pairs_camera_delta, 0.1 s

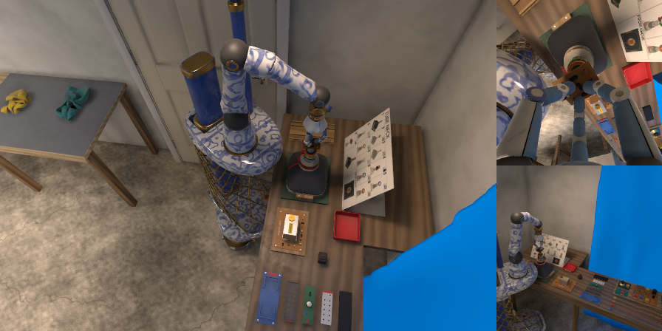R 267 -105 1290, 8 54 84, 32 79 -53, 16, tips 0 -15 146, 13 8 146, -15 9 146. Base. Camera 1366, -8 -53 -84

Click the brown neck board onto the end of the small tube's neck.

position x=+1 y=+5 z=+9 rotation rx=+0.1 ry=+0.0 rz=+0.0 grip=-1 thumb thumb_x=+0 thumb_y=+0 thumb_z=+0 index index_x=+0 index_y=+0 index_z=+0 middle middle_x=+1 middle_y=+0 middle_z=+0 | base forward=+0 left=+0 turn_left=+0.0
